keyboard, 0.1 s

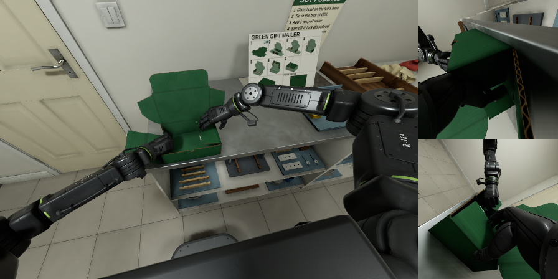R 11 443 405, -25 95 19, -94 -19 -27, 65, tips 13 1 104, 17 79 105, 4 78 105, -11 78 102, -23 79 90. L -179 487 387, -19 40 90, -98 -1 -20, 0, tips 17 -33 105, 14 -42 104, 5 -38 53, -9 -36 47, -19 -35 43. Base. Head -12 52. Camera 534, 0 79 62, 100 0 0

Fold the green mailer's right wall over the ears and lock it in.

R> f7 w1 i1 e1 x10 thumb 0 2 0 index 0 -3 1 middle 0 -2 0 ring 0 -2 0 little 0 -2 1
